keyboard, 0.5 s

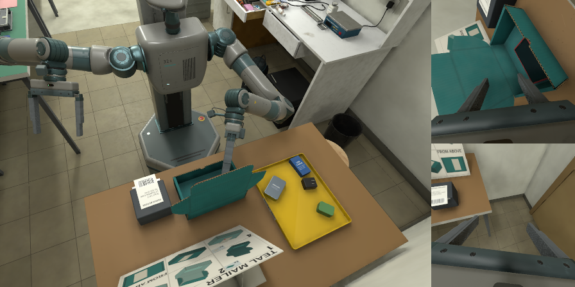R -484 699 510, -2 73 -68, -100 -1 2, 128. L 87 770 417, -12 57 -81, 8 82 56, 77. Base. Camera 897, 5 82 57, 100 -7 0

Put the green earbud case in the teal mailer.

L> d24 r85 w26 k33 l27 x7
